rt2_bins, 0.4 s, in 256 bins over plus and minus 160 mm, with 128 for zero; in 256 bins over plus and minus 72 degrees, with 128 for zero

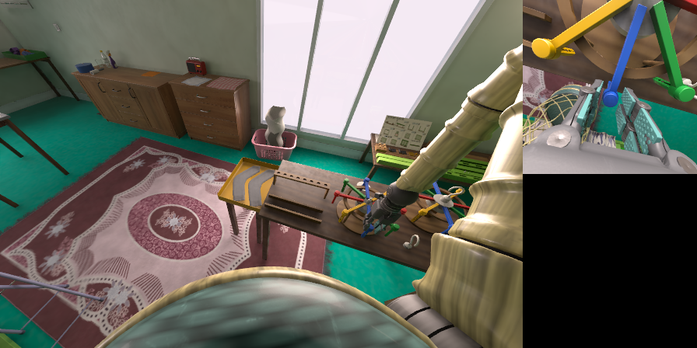R 431 -543 155, -1 1 -100, -47 -88 0, 34. Base. Head -8 46. Camera 130 -12 871, 69 -10 -72, -14 -99 0

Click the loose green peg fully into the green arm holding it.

0 128 122 144 127 126 132 169 128 128 128 128 128
